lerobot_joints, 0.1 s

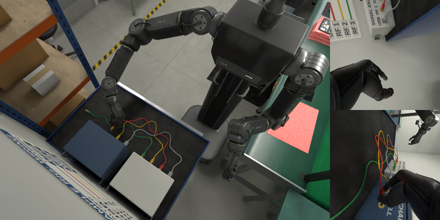R joints 26 62 -42 79 129 -39 -142, 558 -359 61, 77 5 -64, -6 100 0, 3, tips 14 28 105, 13 49 105, 6 38 52, -9 36 47, -18 35 43. L joints 0 12 -25 129 -36 -80 -22, 466 208 135, 35 74 -57, -91 42 0, 13, tips 13 -21 104, 12 -57 106, 5 -36 62, -8 -33 56, -18 -33 49. Torso joints 915. Base. Camera 714 20 958, -37 -23 -90, -57 82 3
{"right_j1.pos": 25.5, "right_j2.pos": 62.3, "right_j3.pos": -41.7, "right_j4.pos": 78.6, "right_j5.pos": 128.9, "right_j6.pos": -39.0, "right_j7.pos": -141.7, "right_grip.pos": 4, "right_thumb_x.pos": 13.8, "right_thumb_y.pos": 27.8, "right_thumb_z.pos": 104.7, "right_index_x.pos": 13.3, "right_index_y.pos": 48.6, "right_index_z.pos": 105.5, "right_middle_x.pos": 5.7, "right_middle_y.pos": 38.2, "right_middle_z.pos": 52.2, "right_ring_x.pos": -8.8, "right_ring_y.pos": 35.9, "right_ring_z.pos": 47.1, "right_little_x.pos": -18.2, "right_little_y.pos": 34.6, "right_little_z.pos": 43.0, "left_j1.pos": -0.1, "left_j2.pos": 12.0, "left_j3.pos": -25.5, "left_j4.pos": 128.8, "left_j5.pos": -35.5, "left_j6.pos": -79.6, "left_j7.pos": -22.2, "left_grip.pos": 16, "left_thumb_x.pos": 12.9, "left_thumb_y.pos": -21.4, "left_thumb_z.pos": 104.2, "left_index_x.pos": 12.4, "left_index_y.pos": -57.3, "left_index_z.pos": 105.5, "left_middle_x.pos": 5.5, "left_middle_y.pos": -36.2, "left_middle_z.pos": 62.3, "left_ring_x.pos": -8.2, "left_ring_y.pos": -33.4, "left_ring_z.pos": 55.6, "left_little_x.pos": -18.3, "left_little_y.pos": -33.2, "left_little_z.pos": 49.5, "t1.pos": 914.9, "forward.pos": 0.0, "left.pos": 0.0, "turn_left.pos": 0.0}

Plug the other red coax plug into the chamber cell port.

{"right_j1.pos": 26.1, "right_j2.pos": 62.0, "right_j3.pos": -42.1, "right_j4.pos": 78.1, "right_j5.pos": 128.4, "right_j6.pos": -39.3, "right_j7.pos": -141.3, "right_grip.pos": 0, "right_thumb_x.pos": 13.8, "right_thumb_y.pos": 38.8, "right_thumb_z.pos": 101.2, "right_index_x.pos": 14.9, "right_index_y.pos": 38.6, "right_index_z.pos": 102.0, "right_middle_x.pos": 5.7, "right_middle_y.pos": 38.3, "right_middle_z.pos": 52.2, "right_ring_x.pos": -9.0, "right_ring_y.pos": 36.1, "right_ring_z.pos": 46.8, "right_little_x.pos": -17.6, "right_little_y.pos": 33.8, "right_little_z.pos": 43.7, "left_j1.pos": -0.1, "left_j2.pos": 12.0, "left_j3.pos": -25.5, "left_j4.pos": 128.8, "left_j5.pos": -35.5, "left_j6.pos": -79.6, "left_j7.pos": -22.3, "left_grip.pos": 16, "left_thumb_x.pos": 12.7, "left_thumb_y.pos": -21.4, "left_thumb_z.pos": 104.2, "left_index_x.pos": 12.3, "left_index_y.pos": -57.0, "left_index_z.pos": 105.5, "left_middle_x.pos": 5.5, "left_middle_y.pos": -36.3, "left_middle_z.pos": 62.5, "left_ring_x.pos": -8.2, "left_ring_y.pos": -33.4, "left_ring_z.pos": 55.7, "left_little_x.pos": -18.4, "left_little_y.pos": -33.4, "left_little_z.pos": 49.0, "t1.pos": 914.9, "forward.pos": 0.0, "left.pos": 0.0, "turn_left.pos": 0.0}
